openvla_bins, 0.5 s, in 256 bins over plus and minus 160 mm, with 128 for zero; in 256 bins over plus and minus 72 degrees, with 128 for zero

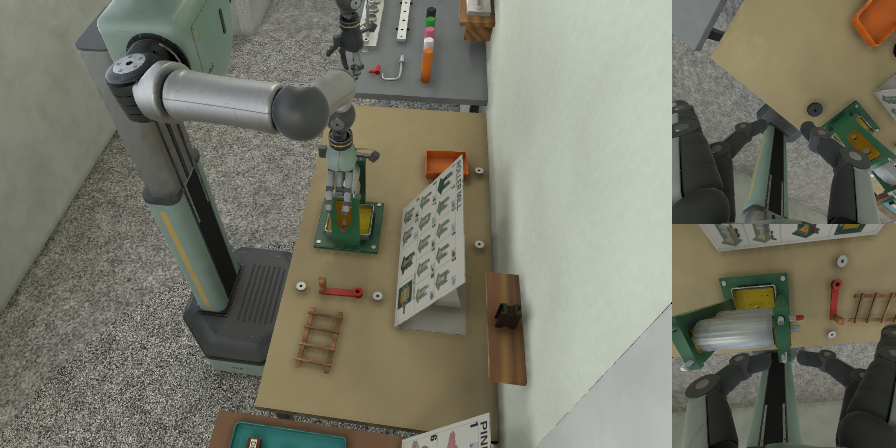R 20 -105 1363, 5 64 76, -15 76 -63, 26, tips 0 -23 128, 23 102 130, 0 21 131, -23 102 129. L 47 -484 1597, 4 63 78, 50 66 -56, 38, tips 0 29 145, 23 -100 131, 0 -27 147, -23 -103 129. Base. Camera 1277, -5 -62 -78

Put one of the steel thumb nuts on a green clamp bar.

128 128 128 128 128 128 206 128 93 143 128 128 128 128 164 142 128 128 128 128 128 128 128 128 128 76 128 128 128 128 128 128 128 128 128 128 128 128 128 128 128
